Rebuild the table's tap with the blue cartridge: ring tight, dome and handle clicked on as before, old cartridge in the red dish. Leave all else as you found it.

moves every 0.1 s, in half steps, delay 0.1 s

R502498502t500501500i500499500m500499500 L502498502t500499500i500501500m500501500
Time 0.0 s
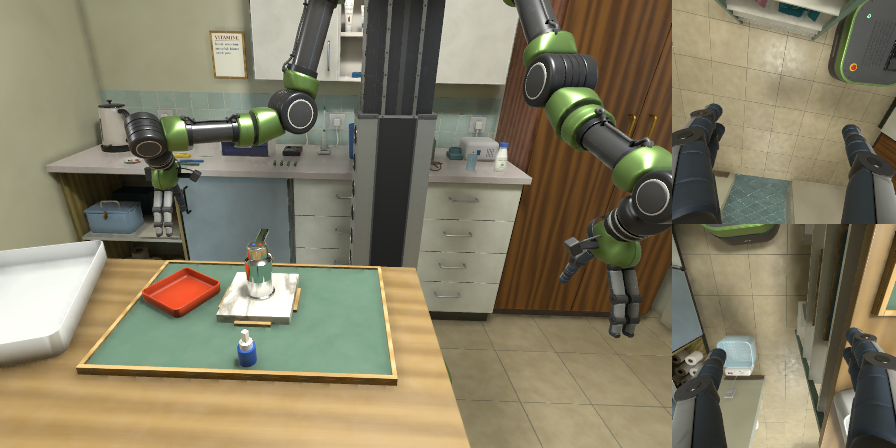C525 R395603469500600500506500400126t500425646i512574647m488574647e470540495 L612603386500600500494500600126t500575645i512426647m488426647e608516450

R503492495492504503500t500509500i500491500m500491500 L495492497501498504500t500491500i500509500m500509500
R508482483483508509500t500512500i500488500m500488500 L485484484501494508500t500488500i500512500m500512500
R513464464468518515500t500511500i500489500m500489500 L465470469501486518500t500489500i500511500m500511500
R518446441455526521500t500510499i500490499m500490499 L447456453496478527500t500489500i500511500m500511500
R521428420445536524500t500511500i500489500m500489500 L428450448489468536500t500489500i500511500m500511500
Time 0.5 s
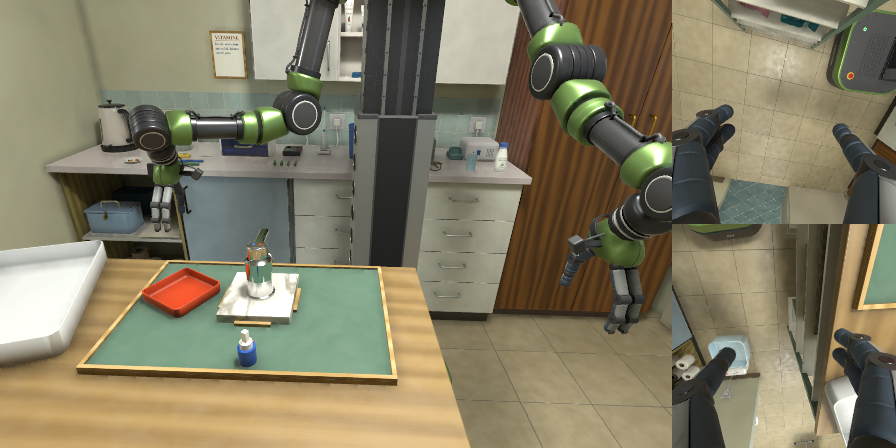C525 R396600465494599489500489401107t500437646i512561647m488561647e473541497 L608600383494600501489499599107t500563646i512438647m488438647e608512446

R525416407439542523500t500511500i500489500m500489500 L413452448484462541500t500489500i500511500m500511500
R531408398438546519500t500512500i500488500m500488500 L406464465480458545500t500489500i500511500m500511500
R537408395439550513500t500502500i500500499m500500499 L403474490477458548500t500489500i500511500m500511500
R545410394442552507500t500510500i500493500m500493500 L407484530474462546500t500500499i500501500m500501500
R549416396445556500500t500503500i500496500m500496500 L413488567474468544500t500490500i500508500m500508500
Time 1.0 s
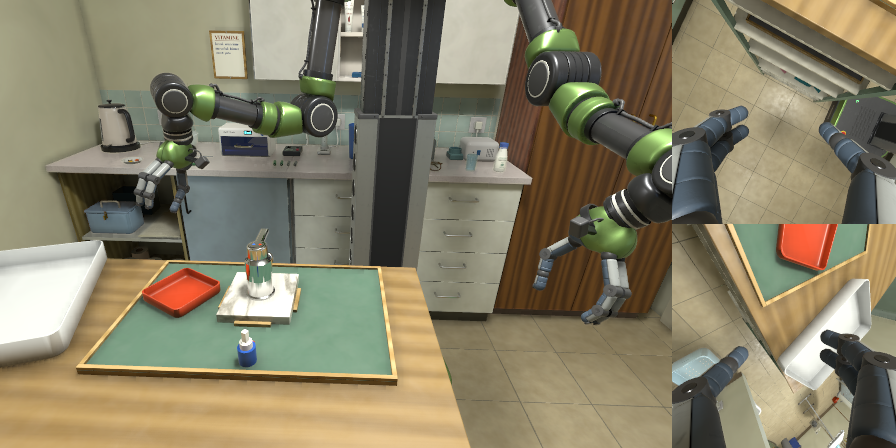C525 R401582443469584455475447419081t500450646i512549647m488549647e482543502 L588592374467593483461503592075t500547646i512454647m488454647e608515449

R562422398450558489500t500504500 L424486598474474540500t500495500i500505500m500505500
R572432400453560481500t500508499i500493500m500493500 L435480619477480536500t500495500i500504500m500504500
R585442405459562472500t500521497i500484499m500484499 L444470628480484531500t500491499i500507499m500507499
R600456408466562463500t500505500i500495500m500495500 L451462631482488527500t500500499i500501500m500501500
R613468417475562455500t500494500i500504500m500504500 L457456630484490527500t500501500
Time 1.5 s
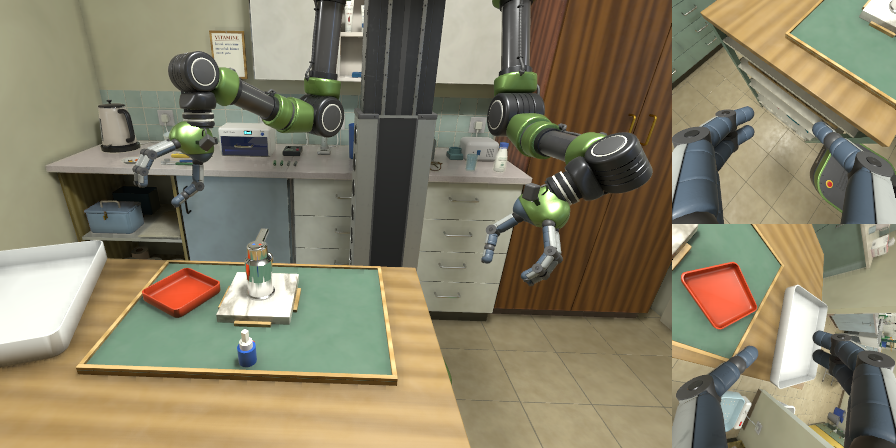C525 R415566421454570446441430460052t500467645i512536646m488536646e487543502 L573588394449577461444505583061t500539645i512461647m488461647e606538484

R627482427482560448500 L460452629485492524500i500498500m500498500
R635490442490556445500 L464448625487492524500
R643494455498552444500t500497500 L467444618489492524500
R647496468504546445500 L471448601491494522500
R649498482510540446500 L478458580493496519500
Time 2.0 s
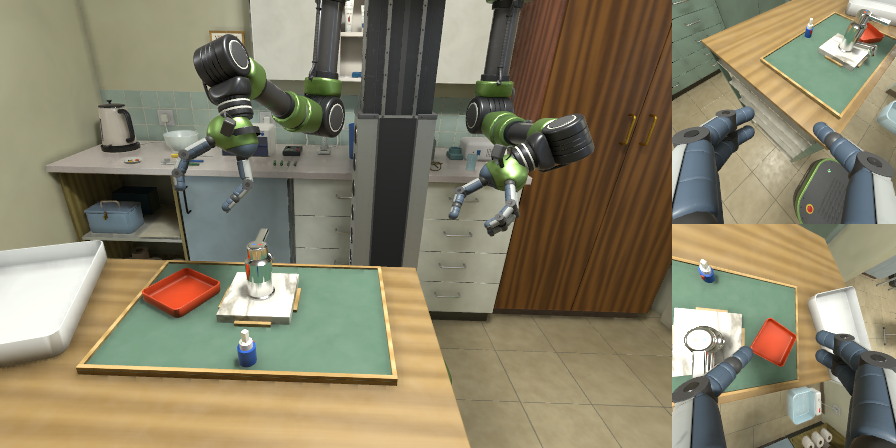C525 R442563407461582458410457499069t500457645i512543647m488543647e488543500 L564577420440563451438503578065t500541646i512460647m488460647e604544517

R644498493515534449500 L486472553496496513500
R635496500515530453500 L492486527497498508500
R614494505514524459500
R586494509512516470500
R556494510507510481500
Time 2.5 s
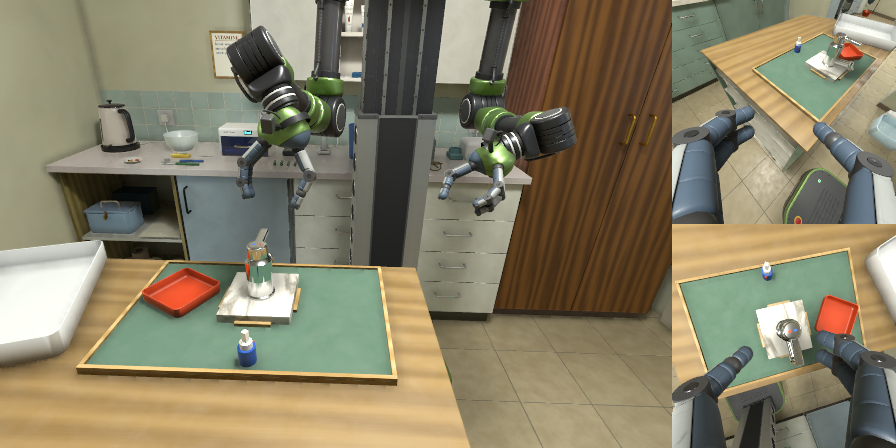C525 R471562406483595474403488520069t500456645i512543647m488543647e489543498 L562572428437557448436500577065t500541646i512460647m488460647e603543530

R527496508502504490500
hold
hold
hold
hold
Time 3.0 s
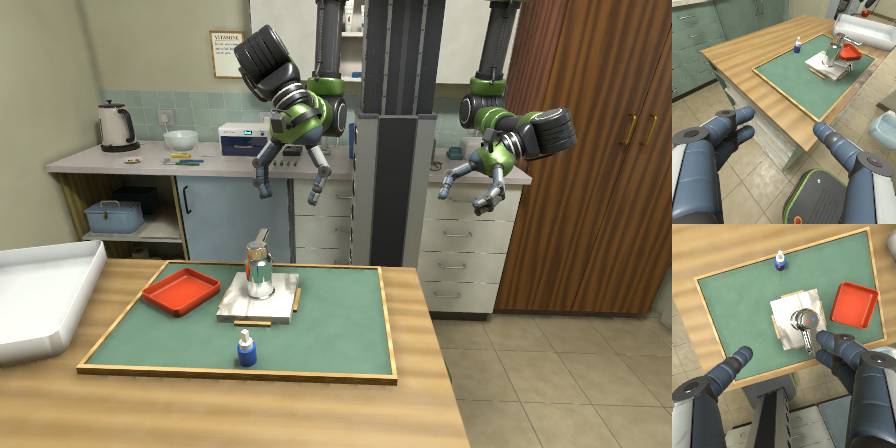C525 R477562407489596476403494522069t500456645i512543647m488543647e490543499 L562572428437557448436500577065t500541646i512460647m488460647e603543530

B500497499
B501487496
B501473491
B502459486
B502450483
B502444481
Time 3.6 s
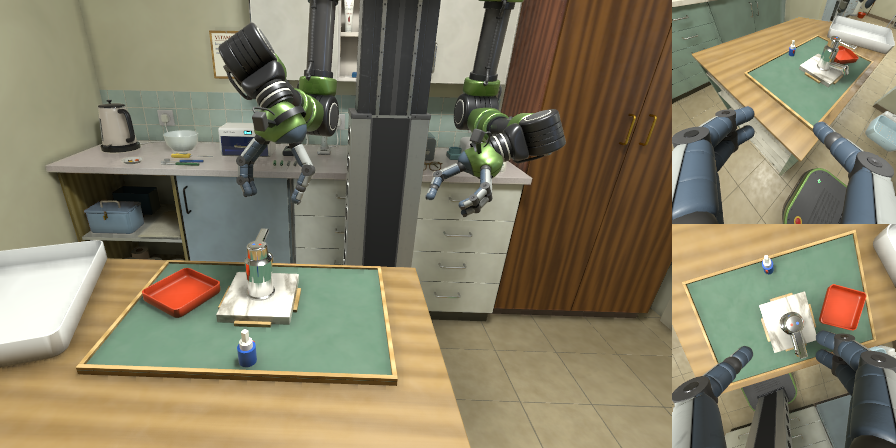C525 R466562407487596476403493524069t500456645i512543647m488543647e480543499 L552572427435557449438500579065t500541646i512460647m488460647e593543528

B502443481
B502447482
B502455484
B502466488
B501480493
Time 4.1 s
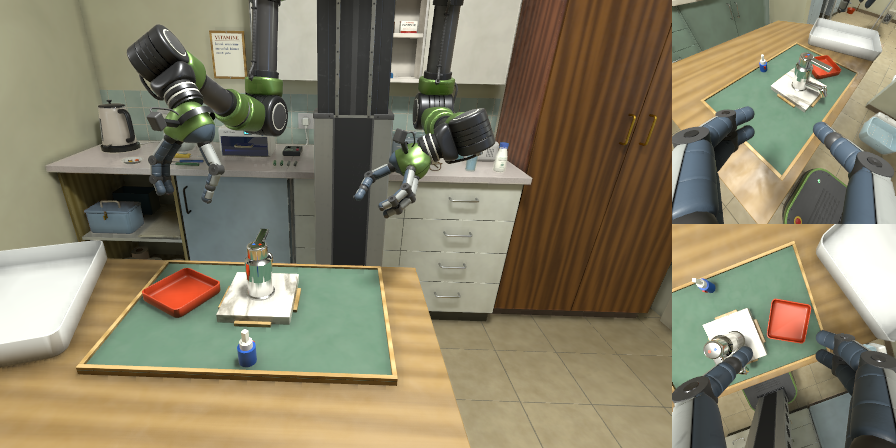C525 R427563410487596477405495531069t500456645i512543647m488543647e450543501 L514572424433558454443500582065t500541646i512460647m488460647e565543522

hold
hold
hold
hold
hold
